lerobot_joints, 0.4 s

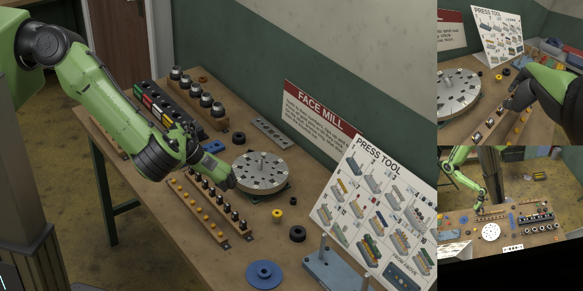R joints -38 53 110 -80 145, 254 -517 941, 31 -15 -94, -29 -95 5, 12, tips 15 28 124, 15 67 125, 6 44 74, -10 40 66. Torso joints 886. Base. Camera -922 -883 2063, 74 25 -62, 31 -95 -1
{"j1.pos": -38.2, "j2.pos": 53.2, "j3.pos": 110.4, "j4.pos": -80.4, "j5.pos": 144.9, "grip.pos": 13, "thumb_x.pos": 15.0, "thumb_y.pos": 27.7, "thumb_z.pos": 124.1, "index_x.pos": 15.1, "index_y.pos": 66.6, "index_z.pos": 124.7, "middle_x.pos": 6.2, "middle_y.pos": 43.5, "middle_z.pos": 74.3, "ring_x.pos": -10.0, "ring_y.pos": 40.3, "ring_z.pos": 66.5, "t1.pos": 885.9, "forward.pos": 0.0, "left.pos": 0.0, "turn_left.pos": 0.0}

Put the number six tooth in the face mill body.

{"j1.pos": -31.3, "j2.pos": 46.6, "j3.pos": 100.2, "j4.pos": -86.5, "j5.pos": 153.2, "grip.pos": 16, "thumb_x.pos": 14.8, "thumb_y.pos": 26.2, "thumb_z.pos": 124.4, "index_x.pos": 14.6, "index_y.pos": 68.3, "index_z.pos": 124.9, "middle_x.pos": 6.1, "middle_y.pos": 43.4, "middle_z.pos": 74.4, "ring_x.pos": -9.9, "ring_y.pos": 40.3, "ring_z.pos": 65.9, "t1.pos": 885.9, "forward.pos": 0.0, "left.pos": 0.0, "turn_left.pos": 0.0}
